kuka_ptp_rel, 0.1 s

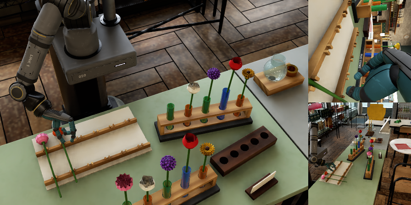R joints 17 38 -32 115 -88 -73 -10, 459 -177 79, 63 -10 -77, 34 93 15, 8, tips 13 25 104, 13 54 105, 5 37 62. Torso joints 492. Base. Camera 1240 -207 1102, -60 26 -75, 40 92 0

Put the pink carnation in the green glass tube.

PTP_REL {A1 0.09, A2 0.69, A3 -1.09, A4 -1.56, A5 -2.83, A6 0.09, A7 -2.61}
GRIP(8.3)
